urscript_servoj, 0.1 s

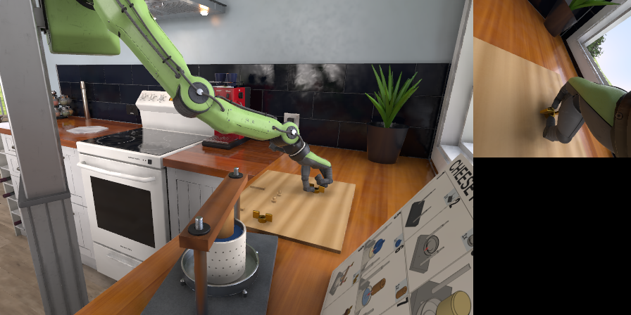R joints 26 21 45 -33 4, 589 -431 14, -1 -28 -96, 98 -21 5, 9, tips 17 28 107, 18 60 108, 6 43 74, -10 40 66. Torso joints 940. Base. Camera -97 -947 373, 56 78 -29, 82 -58 1
servoj([0.4510, 0.3626, 0.7767, -0.5761, 0.0748])
rq_move(231)
set_thumb([0.017, 0.028, 0.107])
set_index([0.018, 0.060, 0.108])
set_middle([0.006, 0.043, 0.074])
set_ring([-0.010, 0.040, 0.066])
set_torso([0.940])
set_base([0.000, 0.000, 0.0000])

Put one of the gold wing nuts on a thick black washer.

rq_move(255)
set_thumb([0.018, 0.032, 0.104])
set_index([0.019, 0.056, 0.105])
set_middle([0.006, 0.043, 0.071])
set_ring([-0.010, 0.040, 0.063])
set_base([0.000, 0.000, 0.0001])
